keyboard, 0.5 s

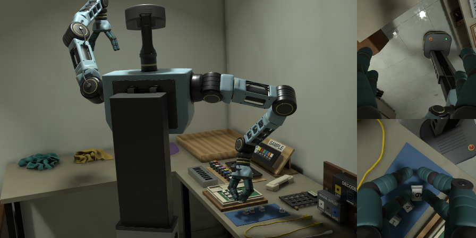R 215 749 1729, -18 90 -39, -82 8 57, 5, tips 19 -12 129, 19 8 129, -19 14 130, -19 -13 131. L -369 126 2154, 0 100 0, 98 0 -22, 112, tips 19 66 131, 19 -66 131, -19 -66 131, -19 66 131. Base. Camera 836, -1 22 97, 100 6 0

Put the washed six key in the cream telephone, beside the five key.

R> d5 r1 w63 k5 e51 j2 x5 thumb 0 6 -2 index 0 -8 -3 middle 0 -8 -4 ring 0 8 -4
